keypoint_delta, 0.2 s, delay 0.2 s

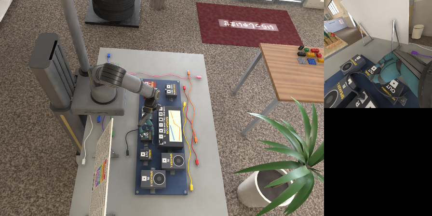R 45 1050 468, 45 58 -68, -88 18 -43, 16, tips 12 19 105, 13 59 105, 6 36 63. Base. Camera 1184, 9 85 52, 99 -11 0

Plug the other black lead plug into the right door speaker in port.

R436542508433531483416521501t500500500i500500501m500500500 B500500500
